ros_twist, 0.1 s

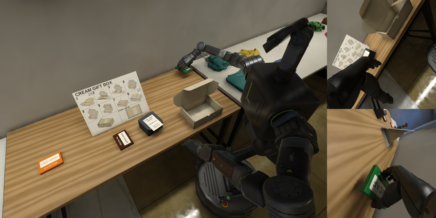R 337 -713 82, 32 -32 -89, 77 64 4, 85, tips 15 -1 125, 21 99 126, 4 99 125, -13 94 121, -28 96 107. L 363 148 126, 24 3 -97, -23 97 -2, 96, tips 15 12 123, 21 -104 125, 4 -106 125, -12 -107 121, -28 -104 102. Base. Camera 472 605 943, 4 -69 -72, -100 -1 -4

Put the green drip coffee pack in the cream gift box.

right_twist: {linear: {x: -0.154, y: 0.121, z: 0.088}, angular: {x: 0.00, y: 0.00, z: 0.00}}
right_gripper: {position: 0.070}
right_thumb: {thumb_x: 0.000, thumb_y: 0.000, thumb_z: 0.000}
right_index: {index_x: 0.000, index_y: 0.000, index_z: 0.000}
right_middle: {middle_x: 0.000, middle_y: 0.000, middle_z: 0.000}
right_ring: {ring_x: 0.000, ring_y: 0.000, ring_z: 0.000}
right_little: {little_x: 0.000, little_y: 0.000, little_z: 0.000}
left_twist: {linear: {x: -0.005, y: 0.002, z: 0.002}, angular: {x: 0.00, y: 0.00, z: 0.00}}
left_gripper: {position: 0.096}
left_thumb: {thumb_x: 0.000, thumb_y: 0.000, thumb_z: 0.000}
left_index: {index_x: 0.000, index_y: 0.000, index_z: 0.000}
left_middle: {middle_x: 0.000, middle_y: 0.000, middle_z: 0.000}
left_ring: {ring_x: 0.000, ring_y: 0.000, ring_z: 0.000}
left_little: {little_x: 0.000, little_y: 0.000, little_z: 0.000}
cmd_vel: {linear: {x: 0.000, y: 0.000}, angular: {z: 0.00}}
